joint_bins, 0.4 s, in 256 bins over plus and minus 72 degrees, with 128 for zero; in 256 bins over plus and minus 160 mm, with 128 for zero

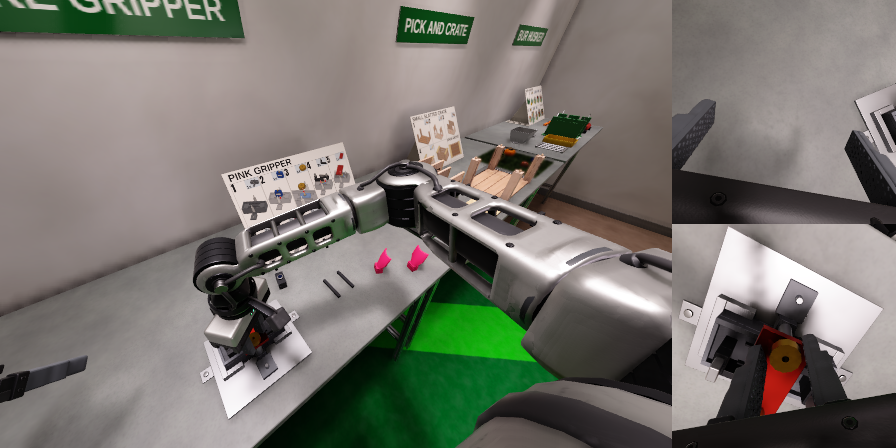R joints 83 12 -101 98 -99 79 -145, 374 18 83, 0 0 -100, -79 61 0, 31. L joints -1 57 6 132 -122 79 14, 410 296 176, 55 -20 -81, -34 -94 0, 110. Torso joints 439. Base. Camera 118 -37 525, 71 -34 -61, -43 -90 0

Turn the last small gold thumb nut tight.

129 128 127 128 129 127 106 73 128 128 128 128 128 128 128 255 128 128 128 128
